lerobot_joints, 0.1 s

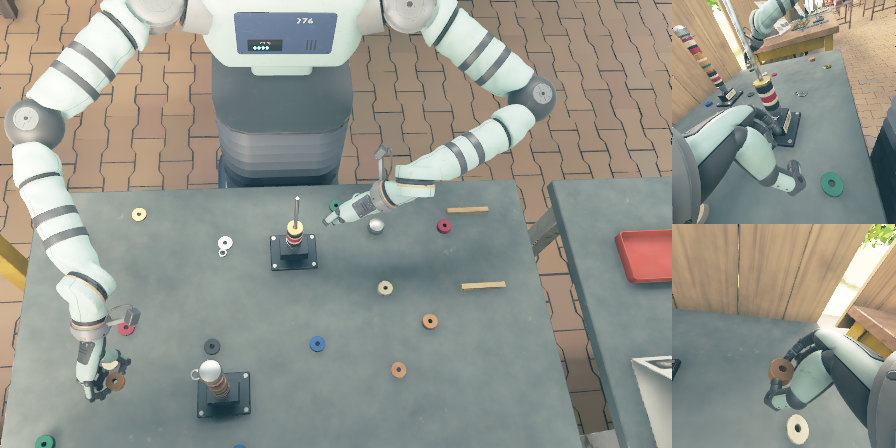R joints 68 59 -72 68 61 -39 101, 696 -333 64, 27 38 -88, 82 -57 1, 17, tips 14 18 91, 14 58 92, 5 38 53. L joints 54 67 -64 121 102 -44 21, 373 99 80, -37 -28 -89, -60 80 -1, 28, tips 13 -11 90, 13 -67 92, 5 -36 62. Torso joints 213. Base. Camera 899 -54 1142, -42 13 -90, 9 99 10
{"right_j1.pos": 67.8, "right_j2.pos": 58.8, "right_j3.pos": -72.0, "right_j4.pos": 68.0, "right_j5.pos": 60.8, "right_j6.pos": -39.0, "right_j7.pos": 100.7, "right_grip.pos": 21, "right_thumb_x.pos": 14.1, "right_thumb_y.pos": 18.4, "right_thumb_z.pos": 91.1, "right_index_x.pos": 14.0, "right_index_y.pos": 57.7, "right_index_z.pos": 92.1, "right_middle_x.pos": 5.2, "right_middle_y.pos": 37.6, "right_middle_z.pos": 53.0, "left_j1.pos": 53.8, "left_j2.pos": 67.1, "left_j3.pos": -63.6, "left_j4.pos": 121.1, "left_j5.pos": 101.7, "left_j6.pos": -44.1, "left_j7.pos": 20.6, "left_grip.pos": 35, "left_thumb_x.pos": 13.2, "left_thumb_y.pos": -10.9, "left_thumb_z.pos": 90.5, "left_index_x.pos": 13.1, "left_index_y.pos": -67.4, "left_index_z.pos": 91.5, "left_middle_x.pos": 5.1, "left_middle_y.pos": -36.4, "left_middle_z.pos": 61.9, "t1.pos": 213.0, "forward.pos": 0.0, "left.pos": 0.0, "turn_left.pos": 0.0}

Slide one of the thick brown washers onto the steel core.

{"right_j1.pos": 68.6, "right_j2.pos": 64.2, "right_j3.pos": -71.6, "right_j4.pos": 80.3, "right_j5.pos": 63.6, "right_j6.pos": -41.2, "right_j7.pos": 98.6, "right_grip.pos": 2, "right_thumb_x.pos": 14.1, "right_thumb_y.pos": 22.4, "right_thumb_z.pos": 89.1, "right_index_x.pos": 15.1, "right_index_y.pos": 50.2, "right_index_z.pos": 89.1, "right_middle_x.pos": 5.2, "right_middle_y.pos": 37.8, "right_middle_z.pos": 52.7, "left_j1.pos": 49.6, "left_j2.pos": 68.2, "left_j3.pos": -63.8, "left_j4.pos": 120.4, "left_j5.pos": 110.9, "left_j6.pos": -47.6, "left_j7.pos": 4.6, "left_grip.pos": 36, "left_thumb_x.pos": 13.1, "left_thumb_y.pos": -10.6, "left_thumb_z.pos": 90.3, "left_index_x.pos": 13.1, "left_index_y.pos": -67.5, "left_index_z.pos": 91.5, "left_middle_x.pos": 5.1, "left_middle_y.pos": -36.4, "left_middle_z.pos": 62.1, "t1.pos": 213.0, "forward.pos": 0.1, "left.pos": -0.1, "turn_left.pos": 0.0}
